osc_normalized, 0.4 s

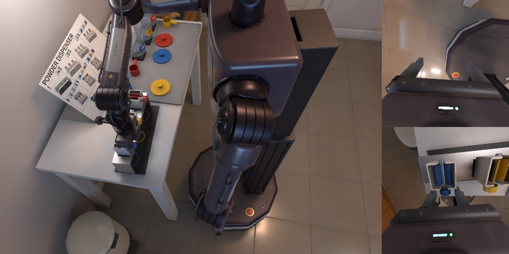R 426 64 903, 1 3 -100, -14 -99 -3, 45. L 116 274 472, 0 0 -100, 0 -100 0, 110. Base. Camera 168 521 1807, 4 -50 -87, -100 2 -6

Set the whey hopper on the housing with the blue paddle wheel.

[-0.003, -0.012, 0.101, -0.003, -0.001, -0.012, 0.19, 0.000, 0.000, 0.000, 0.000, 0.000, 0.000, -1.00, 0.000, 0.000, 0.000]
